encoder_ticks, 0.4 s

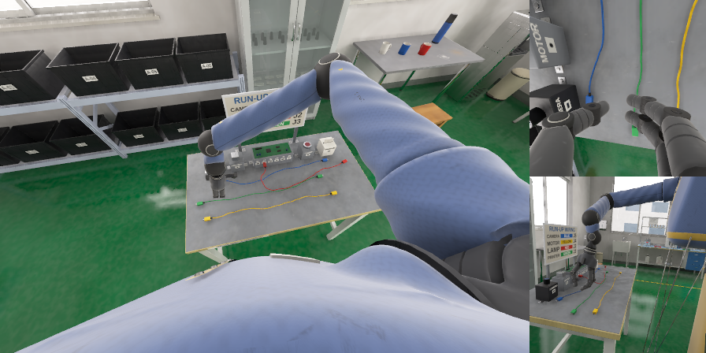R joints 83 5 -114 108 -61 -27 7, 577 184 90, 19 16 -97, -98 -2 -20, 26, tips 0 -25 177, 15 24 178, -15 23 178. Torso joints 882. Camera 127 -9 883, 53 -5 -85, -9 -100 0
2987,2109,751,3274,1355,1739,2122,26,0,-25,177,15,24,178,-15,23,178,882

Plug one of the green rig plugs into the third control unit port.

2992,1970,752,3121,1289,1934,1944,26,0,-26,177,15,24,178,-15,23,178,882
